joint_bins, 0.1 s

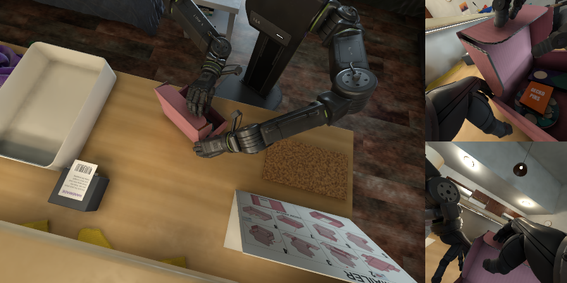R joints 101 24 -105 109 4 -62 119, 603 53 173, 64 42 -64, 70 1 71, 41, tips 13 13 104, 17 65 105, 3 69 104, -10 72 100, -23 68 92. L joints 104 31 -119 69 135 -40 -8, 642 106 61, -18 -28 -94, -85 53 0, 60, tips 12 -3 105, 18 -76 105, 4 -76 105, -11 -76 102, -23 -78 91. Torso joints 544. Base. Camera 815 220 711, -28 -15 -95, -63 77 6

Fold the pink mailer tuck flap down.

133 129 131 129 145 131 123 124 128 128 128 128 128 128 128 127 128 127 125 128 128 128 128 128 128 128 128 128 128 128 188 128 128 128 128 128 128 128 128 128 128 128 128 128 128 128 128 128 128 128
